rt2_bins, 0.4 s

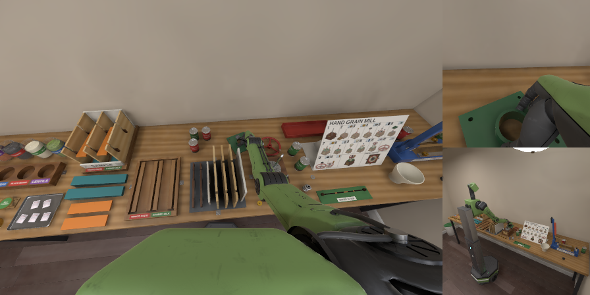R 656 -125 24, 18 36 -91, 89 -45 0, 33, tips 15 13 124, 15 80 125, 6 44 67, -10 41 59. Base. Head 0 58. Camera 119 0 803, 53 0 -85, 0 -100 0

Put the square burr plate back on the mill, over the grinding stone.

0 125 114 180 128 129 120 206 128 128 128 128 128 128 128 129 125 128 129 127 128 128 128 128 128
